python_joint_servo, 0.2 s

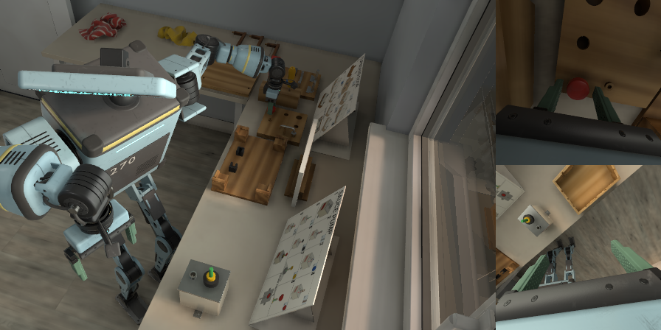R joints -1 141 39 91 136 -93 30, 450 -309 457, 0 0 -100, 0 -100 0, 110. L joints 123 129 -113 86 84 -75 -15, 74 742 47, 1 0 -100, 44 -90 1, 54. Torso joints 449. Base. Camera 935 -489 1234, -42 54 -72, 74 67 7
right.servo_j([-0.015, 2.465, 0.681, 1.593, 2.378, -1.620, 0.529])
right.gripper.move(0.110)
left.servo_j([2.149, 2.255, -1.975, 1.507, 1.464, -1.315, -0.257])
left.gripper.move(0.054)
torso.move(0.449)
base.move(0.000, 0.000, 0.000)

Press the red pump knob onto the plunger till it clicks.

right.servo_j([-0.015, 2.464, 0.681, 1.594, 2.377, -1.620, 0.529])
left.servo_j([2.149, 2.256, -1.974, 1.507, 1.463, -1.316, -0.253])
